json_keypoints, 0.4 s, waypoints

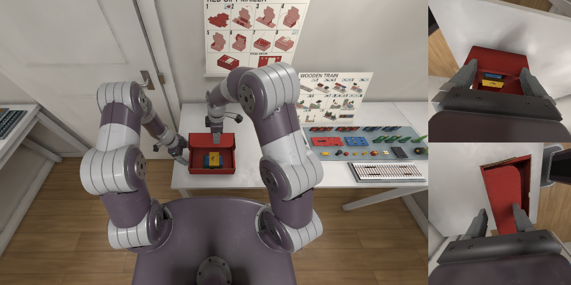R 436 -11 207, -1 0 -100, -100 0 1, 56. L 404 139 81, 0 -39 -92, 100 0 0, 94. Base. Head 0 57. Camera 10 0 810, 54 0 -84, 0 -100 0
{"right": {"points": [436.4, -10.7, 326.5, 473.4, -11.2, 206.3, 397.7, -11.2, 206.8]}, "left": {"points": [404.3, 185.2, 192.0, 461.1, 138.6, 81.4, 347.4, 138.7, 81.4]}, "base": [0.0, 0.0, 0.000], "head": [-0.001, 1.000]}

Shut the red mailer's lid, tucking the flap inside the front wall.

{"right": {"points": [389.0, -10.8, 285.4, 430.1, -11.7, 166.5, 354.5, -11.7, 164.5]}, "left": {"points": [403.4, 183.2, 183.3, 460.7, 138.6, 72.1, 346.7, 138.8, 71.7]}, "base": [0.1, -0.1, 0.000]}
